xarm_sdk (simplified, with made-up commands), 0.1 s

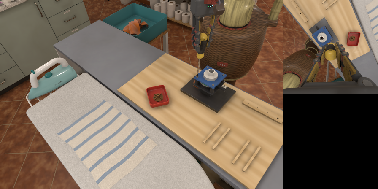R 548 -74 290, 0 0 -100, 61 -79 0, 31. Camera 1192 33 747, -56 -35 -75, -41 90 -12
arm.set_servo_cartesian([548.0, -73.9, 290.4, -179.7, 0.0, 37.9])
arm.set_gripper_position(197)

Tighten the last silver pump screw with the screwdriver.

arm.set_servo_cartesian([546.6, -73.9, 290.8, -180.0, -0.3, 69.4])
arm.set_gripper_position(139)
